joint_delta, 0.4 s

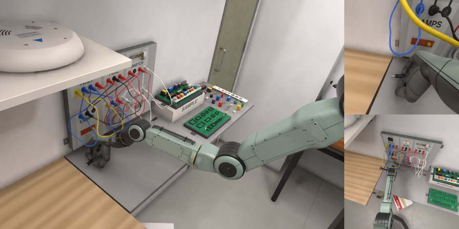R joints -50 30 62 12 -47 27, 497 616 -2, -23 43 -87, 87 48 0, 9, tips 22 36 128, 24 77 130, 8 53 89, -14 48 80. Torso joints 732. Base. Camera -302 610 790, 78 -29 -55, -26 -96 13

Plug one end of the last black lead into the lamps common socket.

R500501497500502501496t500503500i500496500m500500500r500500500 B500500500
